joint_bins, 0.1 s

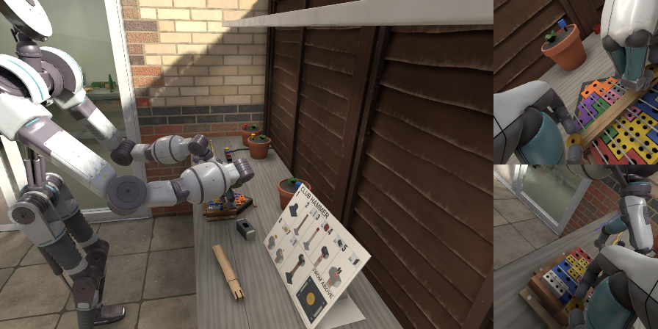R joints 54 20 -44 62 78 -85 -82, 715 -84 829, 0 -1 -100, -26 96 -1, 8, tips 24 37 132, 27 76 135, 9 54 89. L joints 31 15 -27 93 14 -71 15, 717 89 828, 0 2 -100, -98 22 0, 8, tips 25 -37 133, 26 -77 135, 9 -54 89. Torso joints 562. Base. Camera 570 -1225 1571, 19 89 -42, 98 -20 2

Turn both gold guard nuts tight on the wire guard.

119 133 132 145 112 145 166 0 128 128 128 128 128 128 128 128 128 136 135 122 119 162 131 89 9 128 128 128 128 128 128 128 128 128 128 128 128 128
